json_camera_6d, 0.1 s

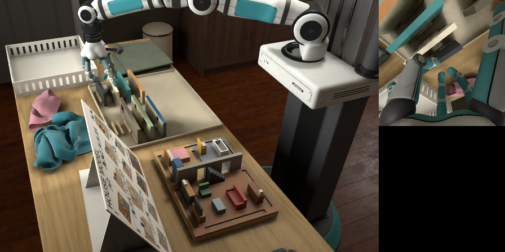R -349 -189 1498, 0 84 55, -91 23 -35, 24, tips 0 -20 146, 113 -37 129, 12 16 146, -12 16 146, -112 -37 129. Base. Camera 867, 3 -80 -60
{"arm": {"position": [-0.349, -0.189, 1.498], "rotation": [0.419, 0.500, -0.758, -0.908, 0.227, -0.352], "gripper": 0.024, "thumb": [0.000, -0.020, 0.146], "index": [0.113, -0.037, 0.129], "middle": [0.012, 0.016, 0.146], "ring": [-0.012, 0.016, 0.146], "little": [-0.112, -0.037, 0.129]}, "base": [0.000, 0.000, 0.000]}

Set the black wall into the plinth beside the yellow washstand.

{"arm": {"position": [-0.349, -0.181, 1.506], "rotation": [0.420, 0.496, -0.760, -0.908, 0.222, -0.357], "gripper": 0.024, "thumb": [0.000, -0.020, 0.146], "index": [0.113, -0.037, 0.129], "middle": [0.012, 0.017, 0.146], "ring": [-0.012, 0.016, 0.147], "little": [-0.112, -0.036, 0.130]}, "base": [0.000, 0.000, 0.000]}
